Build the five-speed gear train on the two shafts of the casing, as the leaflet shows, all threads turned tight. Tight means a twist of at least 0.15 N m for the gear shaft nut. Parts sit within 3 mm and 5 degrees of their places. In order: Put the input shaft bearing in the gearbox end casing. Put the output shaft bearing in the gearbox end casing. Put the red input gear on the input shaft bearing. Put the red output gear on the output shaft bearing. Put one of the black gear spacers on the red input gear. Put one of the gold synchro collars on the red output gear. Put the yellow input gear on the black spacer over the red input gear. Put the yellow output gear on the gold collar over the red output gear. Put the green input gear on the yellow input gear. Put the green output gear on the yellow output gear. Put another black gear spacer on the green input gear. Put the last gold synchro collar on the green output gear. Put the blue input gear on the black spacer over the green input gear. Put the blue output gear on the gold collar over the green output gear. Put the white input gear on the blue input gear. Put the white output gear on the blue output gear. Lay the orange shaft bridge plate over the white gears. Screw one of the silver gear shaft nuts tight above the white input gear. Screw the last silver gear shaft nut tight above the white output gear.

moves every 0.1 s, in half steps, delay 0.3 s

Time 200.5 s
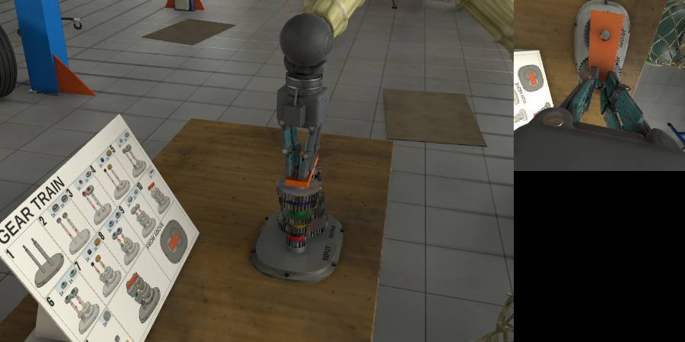C530 R519627473500600500586500448015e583532568

R501500498499616498500
R501500498499618498500e536448431
R501500496501618498500e535452427
R501500496501616498500
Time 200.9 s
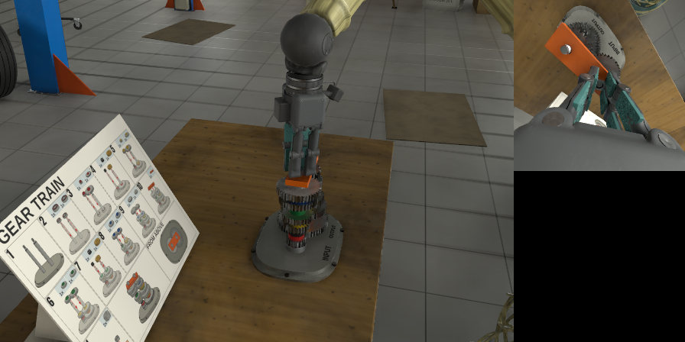C530 R519627473500600499517500402015e590521558

R501500496500616500500e538456416
R501500496500618500500
R501502496499616498500e539466407
R501502496499616498500e538472403
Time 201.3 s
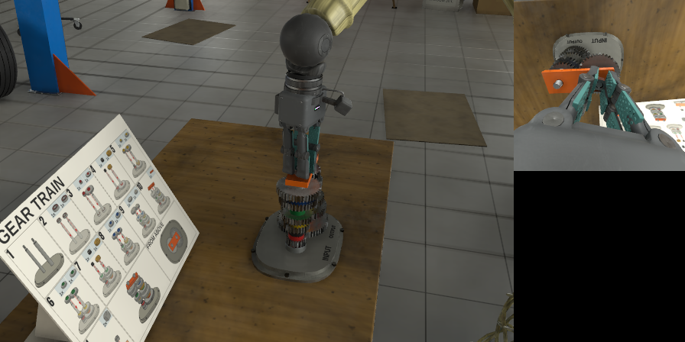C530 R519627473500600500436500424015e598510542

R501502496502616499500e538478401
R501502496502616499500
R501502496499608498500
R501502496500568500500
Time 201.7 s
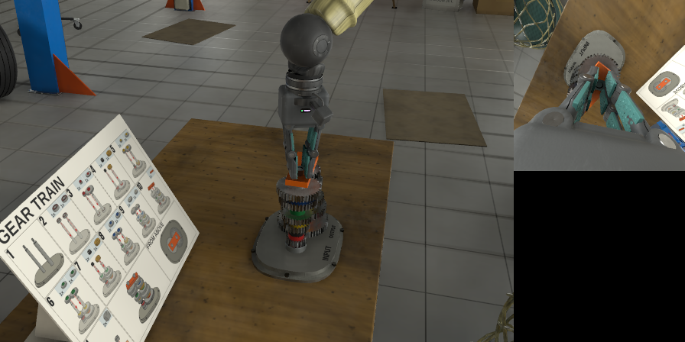C530 R519627473500600499400500501015e606503523

R501502496500524500500
hold
hold
R501502496500498500514
